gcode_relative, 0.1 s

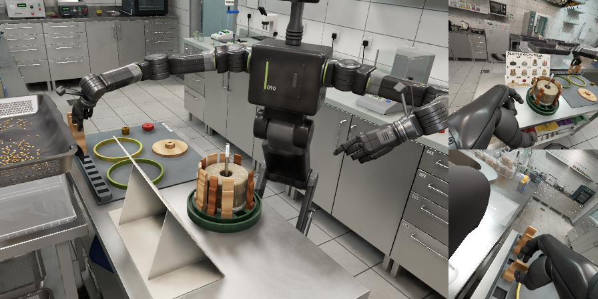R 474 -672 149, 11 -14 -98, -55 -84 5, 22, tips 15 28 125, 24 65 125, 6 65 125, -10 40 66, -22 40 60. L 431 316 293, -35 -62 -70, -87 49 0, 43, tips 15 -7 124, 15 -86 125, 6 -44 74, -10 -40 66, -22 -39 59. Base. Camera 1427 405 741, -81 -38 -45, -45 89 5

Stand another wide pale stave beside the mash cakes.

T1 G91 G1 X0.0 Y0.0 Z0.0 A0.0 B0.0 C0.0 S17.3
T1 M100 (thumb) -0.2 3.9 0.0
T1 M100 (index) -1.0 -2.0 0.0
T1 M100 (middle) 0.0 -3.0 0.0
T2 G91 G1 X0.0 Y0.0 Z0.0 A0.0 B0.0 C0.0 S42.7
